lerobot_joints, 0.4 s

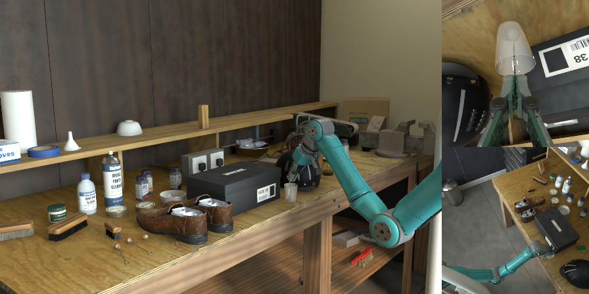R joints 54 34 106 1 -105 12, 712 -568 92, 33 -45 -83, 89 44 12, 1. Camera 1028 1082 534, -3 -98 -19, -100 4 -2
{"j1.pos": 54.4, "j2.pos": 33.9, "j3.pos": 105.5, "j4.pos": 0.6, "j5.pos": -105.5, "j6.pos": 11.9, "grip.pos": 1}

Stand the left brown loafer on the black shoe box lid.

{"j1.pos": 54.3, "j2.pos": 33.9, "j3.pos": 105.5, "j4.pos": 0.6, "j5.pos": -105.5, "j6.pos": 11.9, "grip.pos": 16}
